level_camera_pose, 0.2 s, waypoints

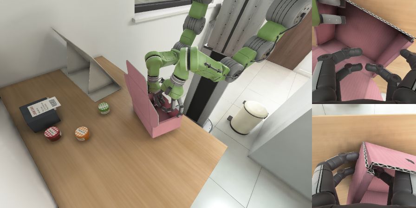R 48 607 587, 7 98 -21, 72 -20 -67, 14, tips 19 -16 132, 18 14 128, -18 11 128, -18 -27 134. L 86 485 455, -23 97 -3, 76 16 -63, 76, tips 16 81 137, 18 -11 130, -18 -10 130, -18 11 130. Base. Camera 619, 8 72 69, 99 -11 0
R512652397507598479572480433014t500500500i500500500m500500500r500500500 L522621364477597497576516437076t500500500i500500500m500500500r500500500 B500500500

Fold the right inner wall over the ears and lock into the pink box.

R514653395507597478575481437000t500508496i500502501r500520493 L506626375467594507576531442037t503473508i500505500m500505500r500495500
